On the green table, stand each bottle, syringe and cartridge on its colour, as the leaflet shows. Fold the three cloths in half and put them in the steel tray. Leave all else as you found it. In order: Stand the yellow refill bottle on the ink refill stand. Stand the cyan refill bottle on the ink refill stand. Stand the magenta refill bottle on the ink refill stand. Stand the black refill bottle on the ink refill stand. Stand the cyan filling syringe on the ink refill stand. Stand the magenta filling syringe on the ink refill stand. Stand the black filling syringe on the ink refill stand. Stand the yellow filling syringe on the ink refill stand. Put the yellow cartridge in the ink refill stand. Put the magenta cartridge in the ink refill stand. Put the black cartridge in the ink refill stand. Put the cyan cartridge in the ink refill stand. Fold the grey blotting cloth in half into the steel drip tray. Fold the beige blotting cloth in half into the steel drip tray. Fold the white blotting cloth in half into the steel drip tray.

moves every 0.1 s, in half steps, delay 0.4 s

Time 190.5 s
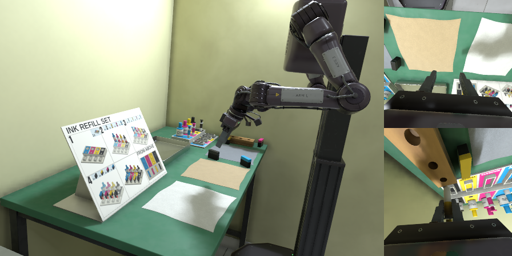C514 R555602682443571542441500419016e666533631 L538587527468594513461500408055e633525482

R417500500500482500500
R420502506500486500500
R431506511
R445510513
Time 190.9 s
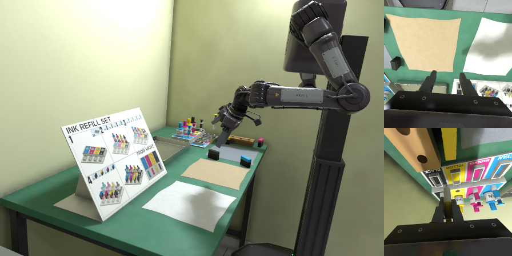C514 R537600680437571531456500410016e653536638 L537587527468594513461500408055e633525482

R467514510
R484518504
R496518500
R502516500
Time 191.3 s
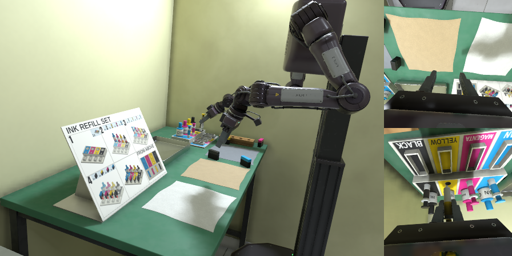C514 R520602682434571526463500407016e637537641 L537587527468594513461500408055e633525482

R502516500
R502512500
R502508500
R502504500
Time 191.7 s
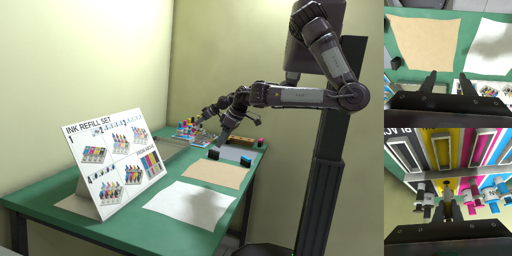C514 R516606683434571526463500407016e633537642 L537587527468594513461500408055e633525482

hold
hold
hold
R502500498
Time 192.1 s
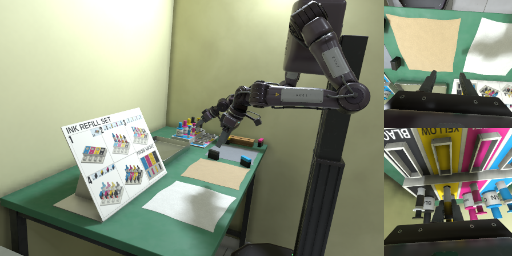C514 R516609683434571526463500407016e632537641 L537587527468594513461500408055e633525482

R500502498
R500504498
R502504500
R502506500
R502508500
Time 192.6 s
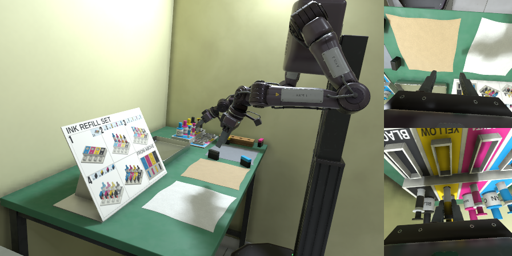C514 R516609683434571526463500407016e632537641 L537587527468594513461500408055e633525482

R502512498
R502514498
R502510500
R502506500
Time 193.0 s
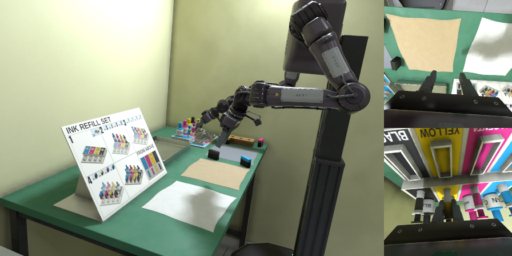C514 R516611683434571526463500407016e631537641 L537587527468594513461500408055e633525482

hold
hold
hold
R502500500500498500524
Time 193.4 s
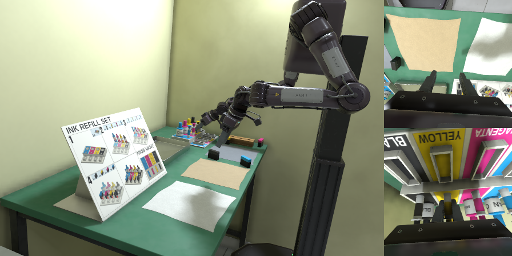C514 R516614683434571526463500407016e630537641 L537587527468594513461500408055e633525482

hold
R502498500
hold
hold
hold
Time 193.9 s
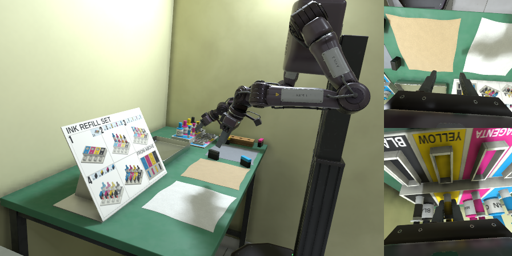C514 R516614683434571526464500407016e630537641 L537587527468594513461500408055e633525482

hold
hold
R508492497
R515484494
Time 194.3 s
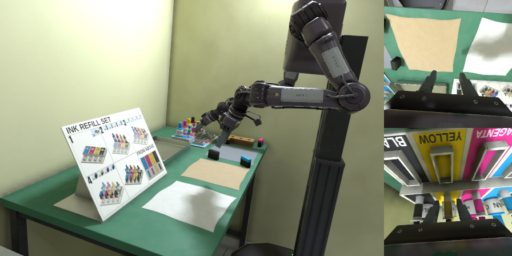C514 R516614682434571525464500407040e630537641 L537587527468594513461500408055e633525482

R523474491
R531468488
R533466488
R531468488
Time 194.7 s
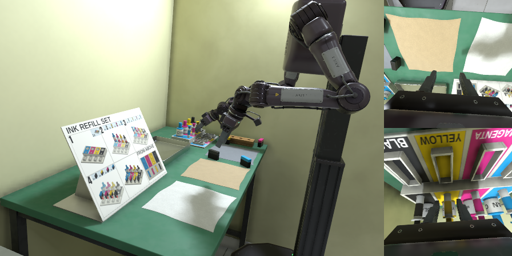C514 R517612682434571525464500407040e632537641 L537587527468594513461500408055e633525482

R523474489
R515482492
R508492497
hold
